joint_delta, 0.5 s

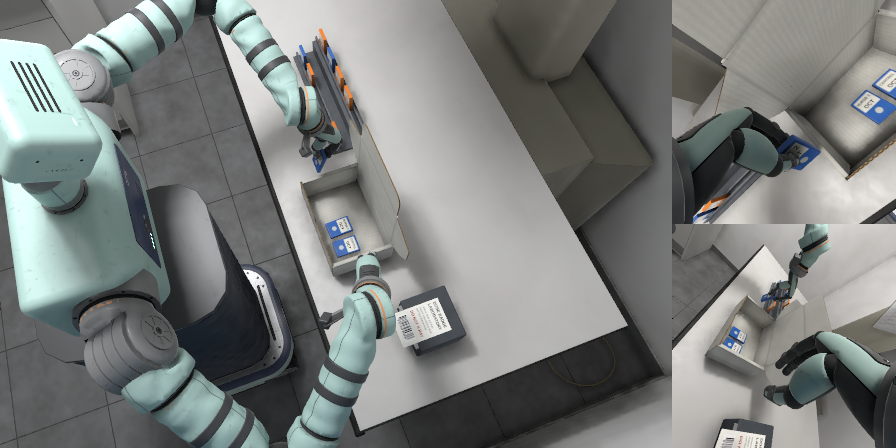R joints 29 56 -15 118 106 -89 0, 427 -210 252, 15 0 -99, 35 94 5, 26, tips 13 20 104, 18 59 106, 4 59 105. L joints 79 52 -91 107 84 -76 101, 447 138 143, -33 0 -95, -95 -1 33, 4, tips 13 -31 104, 18 -47 105, 4 -48 105. Torso joints 333. Base. Camera 279 -446 1217, 12 35 -93, 94 -34 -1

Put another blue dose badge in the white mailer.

R499500501502500500501501t500500500i500500500m500500500 L532339507334693449452496t502484494i498510495m500505498 B500500500
